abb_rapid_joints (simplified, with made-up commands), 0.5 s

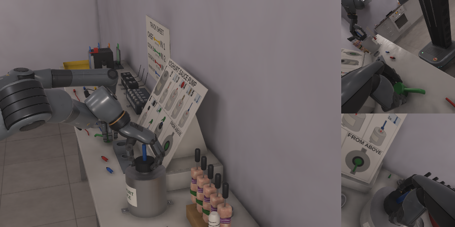R joints 116 51 -109 112 73 -65 104, 603 -38 977, 0 1 -100, 97 -25 -1, 49, tips 15 15 124, 27 81 125, 6 80 125, -15 73 121. L joints 57 74 -59 54 127 -92 -104, 541 487 841, 0 0 -100, 8 100 0, 26, tips 17 -24 123, 25 -67 125, 6 -66 125, -14 -59 121. Torso joints 573. Camera 418 -1247 1600, 20 91 -36, 97 -23 -3
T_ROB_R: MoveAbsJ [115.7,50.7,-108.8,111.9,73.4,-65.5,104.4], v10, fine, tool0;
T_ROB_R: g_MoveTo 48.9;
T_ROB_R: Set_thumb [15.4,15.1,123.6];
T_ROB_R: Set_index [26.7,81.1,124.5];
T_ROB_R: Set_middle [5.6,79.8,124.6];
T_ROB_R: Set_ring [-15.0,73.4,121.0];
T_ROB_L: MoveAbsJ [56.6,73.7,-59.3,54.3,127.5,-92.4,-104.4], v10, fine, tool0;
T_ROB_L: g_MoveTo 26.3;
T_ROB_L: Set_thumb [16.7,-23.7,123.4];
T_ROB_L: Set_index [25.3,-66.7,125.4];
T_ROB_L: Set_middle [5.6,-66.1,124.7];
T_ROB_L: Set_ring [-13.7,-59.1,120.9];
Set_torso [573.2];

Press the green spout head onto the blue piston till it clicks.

T_ROB_R: MoveAbsJ [117.3,31.6,-107.2,90.4,96.9,-91.6,138.0], v200, fine, tool0;
T_ROB_R: g_MoveTo 33.8;
T_ROB_R: Set_thumb [21.4,47.4,115.5];
T_ROB_R: Set_index [24.7,60.6,120.8];
T_ROB_R: Set_middle [5.6,68.3,121.5];
T_ROB_R: Set_ring [-15.2,73.1,121.0];
T_ROB_L: MoveAbsJ [56.7,73.6,-59.3,54.1,127.4,-92.5,-104.4], v10, fine, tool0;
T_ROB_L: g_MoveTo 11.8;
T_ROB_L: Set_thumb [23.7,-67.6,103.4];
T_ROB_L: Set_index [23.3,-36.8,113.2];
T_ROB_L: Set_middle [5.6,-51.8,118.5];
T_ROB_L: Set_ring [-13.2,-59.6,120.9];
